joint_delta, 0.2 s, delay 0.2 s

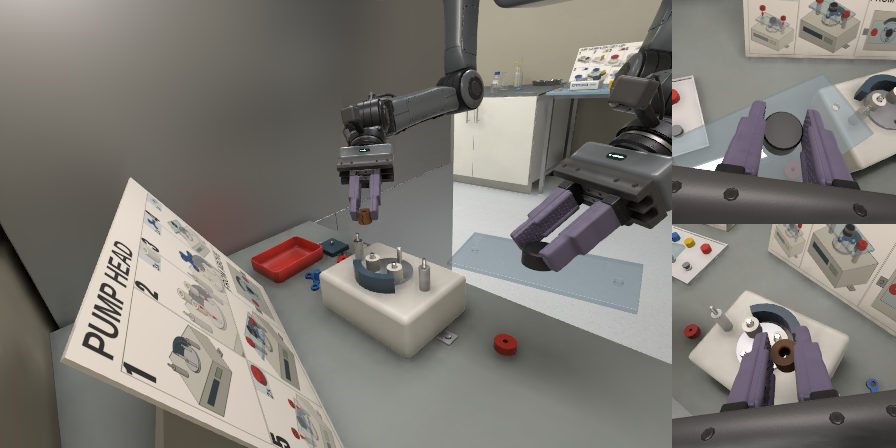R joints 9 -11 6 85 -39 -44 171, 602 -56 979, 64 52 -56, 63 -77 0, 21. L joints 12 -12 30 92 -52 -51 173, 606 213 1003, 73 -38 -57, -47 -88 0, 33. Torso joints 583. Base. Camera 963 338 1199, -55 -73 -41, -76 64 -12

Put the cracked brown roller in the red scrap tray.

R504503597471529530456492 L500500500500500500500491
